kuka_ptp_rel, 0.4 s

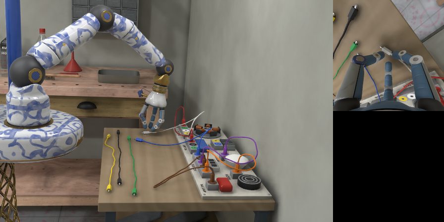R joints -53 52 -18 81 19 61 -1, 426 338 36, -18 -10 -98, 85 49 -21, 21, tips 0 -19 147, 16 9 147, -16 9 147. Torso joints 529. Base. Camera 665 -1264 562, -10 96 -27, 99 13 6

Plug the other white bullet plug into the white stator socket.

PTP_REL {A1 -0.22, A2 1.19, A3 0.36, A4 1.29, A5 1.26, A6 -2.25, A7 2.00}
